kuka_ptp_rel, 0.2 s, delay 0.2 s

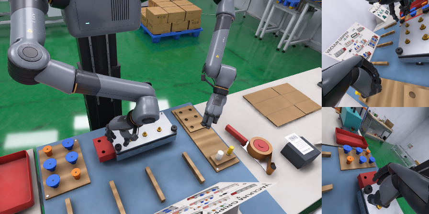R joints 65 28 -90 91 91 -98 -142, 420 -75 133, 1 0 -100, -77 -64 0, 39, tips 17 19 123, 26 74 125, 6 75 124, -13 40 67. L joints 41 86 -85 112 81 -11 -14, 471 310 131, 1 0 -100, -68 73 0, 19, tips 17 -28 123, 25 -64 124, 6 -63 125, -13 -42 57. Torso joints 859. Base. Camera 937 -230 821, -62 39 -68, 46 88 9

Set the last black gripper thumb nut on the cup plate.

R: PTP_REL {A1 -0.01, A2 -0.06, A3 0.00, A4 -0.23, A5 0.01, A6 0.00, A7 -0.18}
R: GRIP(38.9)
L: PTP_REL {A1 -13.99, A2 -1.89, A3 11.90, A4 2.89, A5 -16.95, A6 -3.85, A7 14.16}
L: GRIP(3.7)
